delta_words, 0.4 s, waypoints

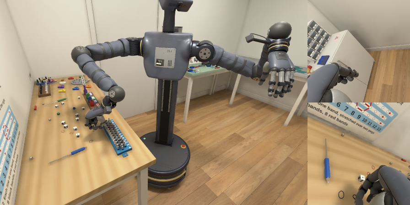R -275 470 592, -7 100 0, -100 -7 -4, 0, tips 17 41 107, 19 51 108, 7 44 67, -10 42 60, -22 40 54. L 448 210 547, 0 100 0, 25 0 97, 96, tips 15 12 123, 21 -106 124, 4 -106 125, -13 -107 122, -28 -104 102. Base. Camera 530, 1 47 89, 100 -3 0

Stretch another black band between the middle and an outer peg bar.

R right 22 up 1 near 12 tipaway 1 ccw 10 tipright 2t501504497i501496498m500500499r500500500l500500500 L right 0 B500500500
